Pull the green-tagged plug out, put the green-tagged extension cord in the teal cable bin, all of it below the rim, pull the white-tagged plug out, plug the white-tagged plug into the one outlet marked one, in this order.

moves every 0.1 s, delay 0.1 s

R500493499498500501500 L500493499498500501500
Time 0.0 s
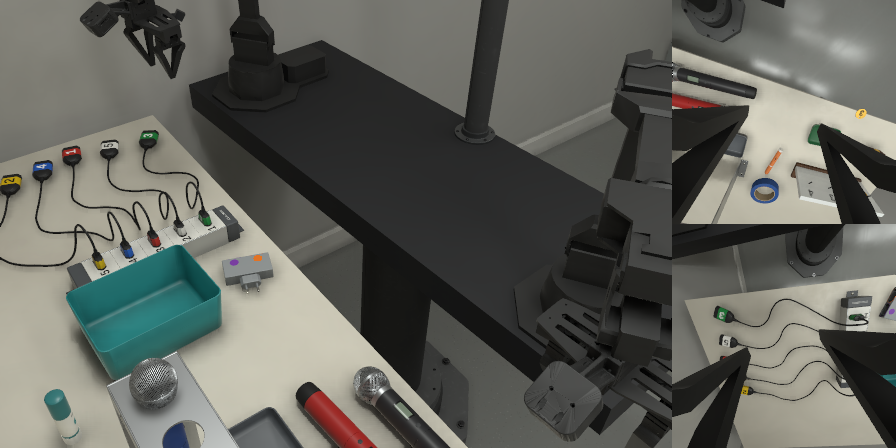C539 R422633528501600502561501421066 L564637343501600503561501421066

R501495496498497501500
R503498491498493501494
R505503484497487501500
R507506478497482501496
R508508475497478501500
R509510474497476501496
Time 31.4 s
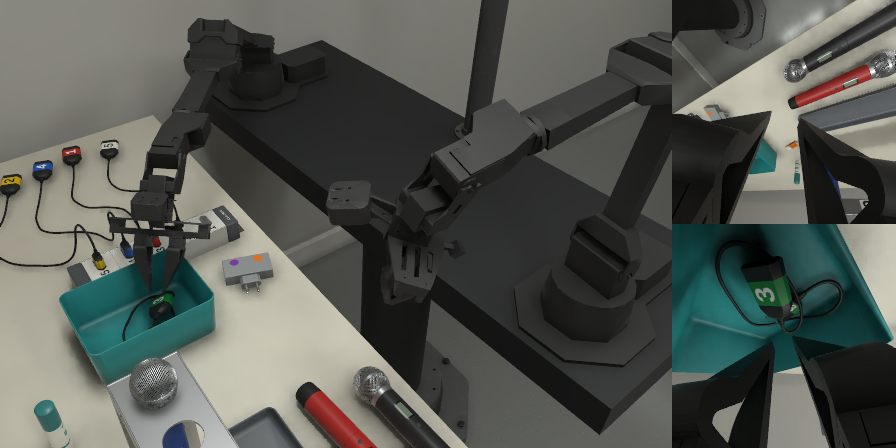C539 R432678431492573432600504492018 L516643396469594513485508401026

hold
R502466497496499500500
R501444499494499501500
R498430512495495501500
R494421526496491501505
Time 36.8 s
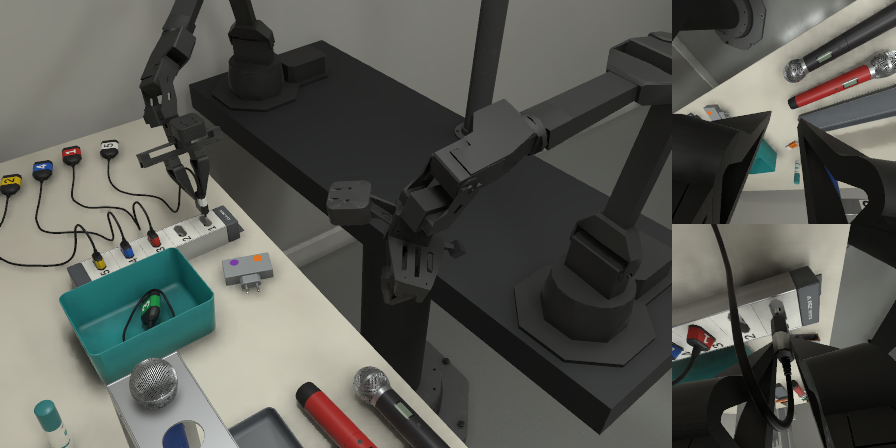C539 R442675485529586458587495549013 L516643396469594513485508401026

R503507498
hold
hold
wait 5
R502496497
R502497496
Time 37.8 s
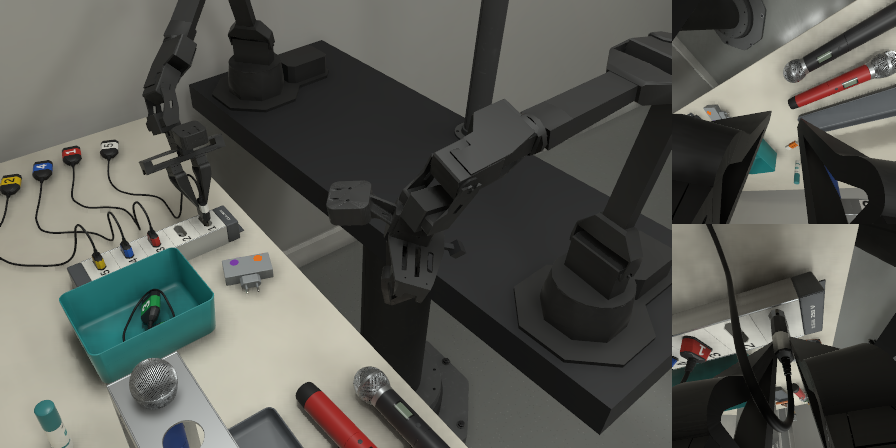C539 R442678485529586458587495549013 L517643396469594513485508401026

R502499496
R502500496
R502500496
R503500497498500500500
R503501498
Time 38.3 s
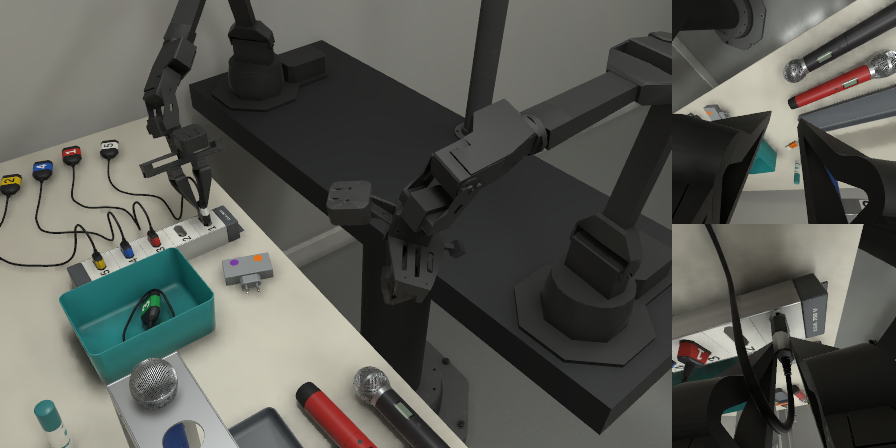C539 R442680485529586458587495549013 L517643396469594513485508401026

R503501498
hold
R502500499
hold
hold
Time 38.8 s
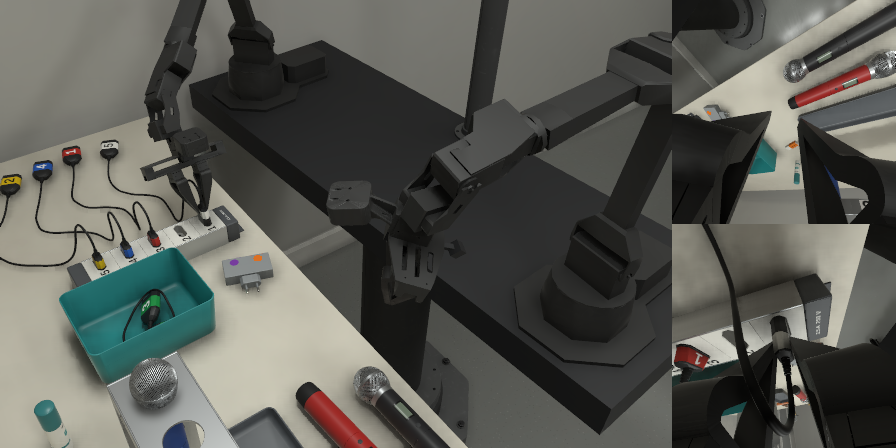C539 R442682485528586457587495548013 L517643396469594513485508401026

R501508502501499500500
R500518505503499501500
R500526508504499501500
R501529511505498501500
R501526512
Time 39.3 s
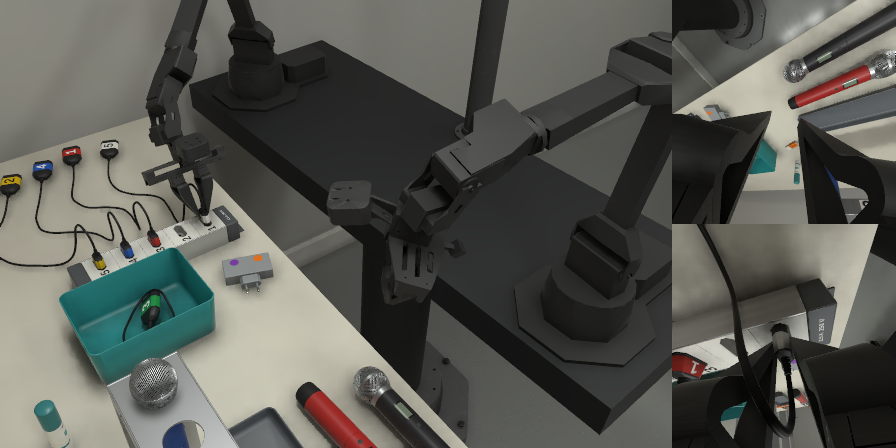C539 R442684485528586457587496549013 L517643396469594513485508401026

R501521510505499500500
R500503504501500500500
R499487498498501499500
R499484497497502499500
R499483496
hold
R499483496496501500500
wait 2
R499484496496501500519
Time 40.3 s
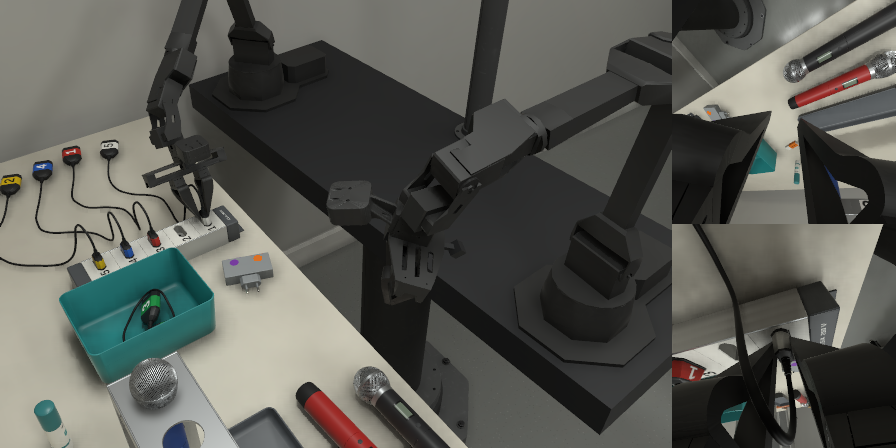C539 R442685485528586457587496549013 L517643396469594513485508401026

hold
hold
R497482497496500501500
R494475502
R491465507497500502500
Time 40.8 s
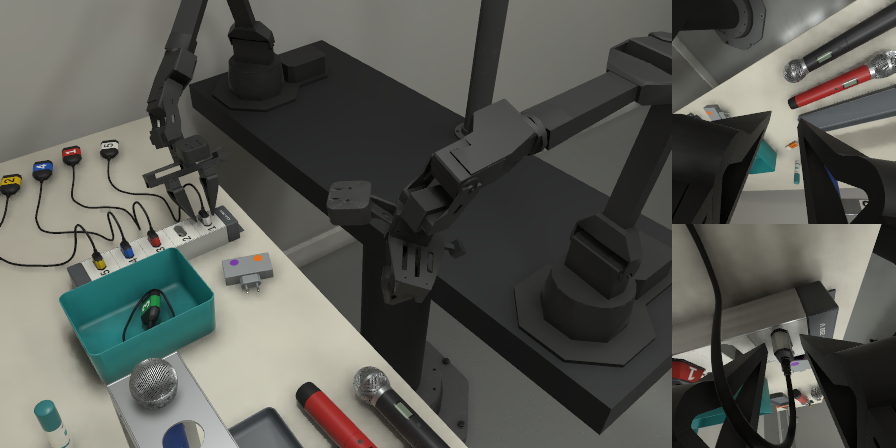C539 R442685485529586457587495549032 L517643396469594513485508401026

R486453514
R482446518
R480442521
R480441523497501501516
R481442526
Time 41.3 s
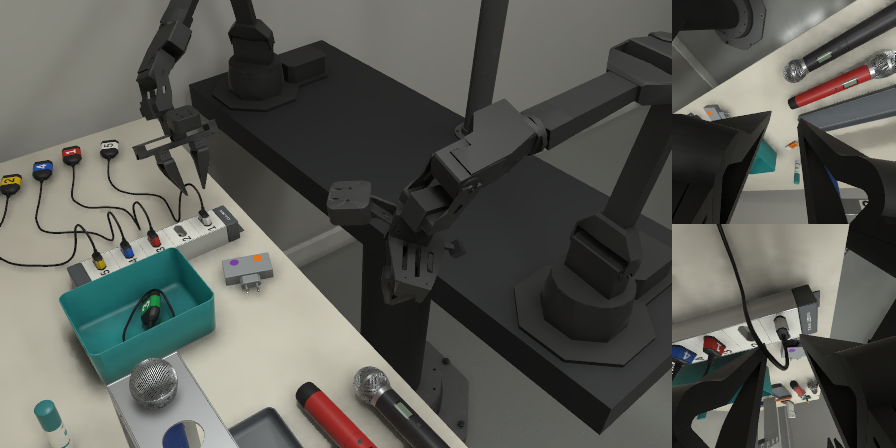C539 R438672491528586457587496549035 L517643396469594513485508401026

R482445530497501501515
R484450531
R487455529497500501504
R490463523
R493470517
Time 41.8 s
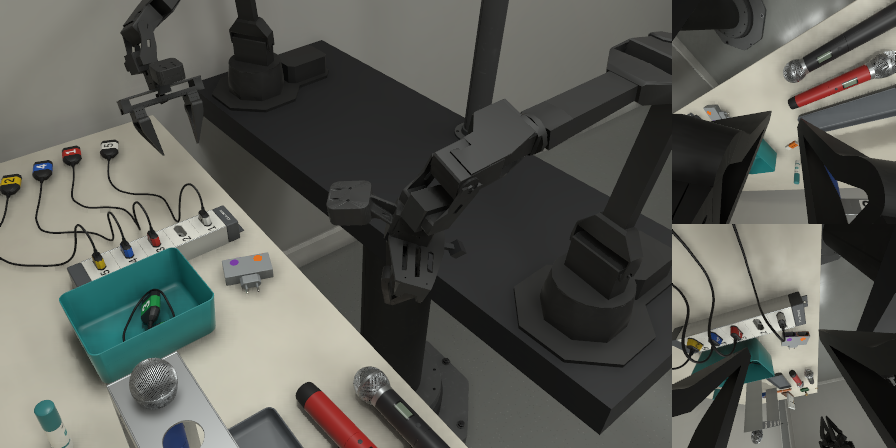C539 R432657502528586457587496549066 L517643396469594513485508401026

hold
hold
R498487502
hold
hold
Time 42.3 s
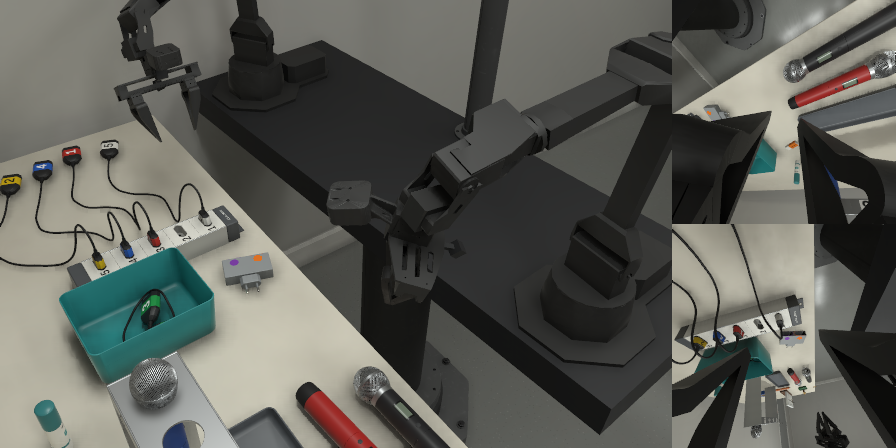C539 R431653506528586457587496549066 L517643396469594513485508401026

hold
hold
hold
hold
hold
